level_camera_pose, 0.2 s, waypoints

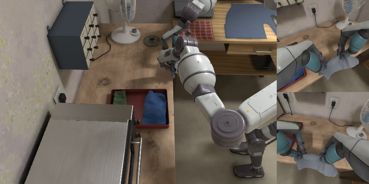R 151 921 1138, 6 92 -40, -94 18 28, 0, tips 20 47 154, 27 65 155, 6 61 154. L 141 921 1039, 25 92 30, 95 -18 -23, 0, tips 23 -47 154, 34 -63 155, 6 -59 154. Base. Camera 1855, -3 74 67, 100 4 0
R538730535506592460406518528000t500500500i500500500m500500500 L535730510525592530595482477000t500500500i500500500m500500500 B500500500

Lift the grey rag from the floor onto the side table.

R543734535505592461406517529000t504527490i501483493m501493497 L540734510525592529595482475000t501474490i495517493m500505497
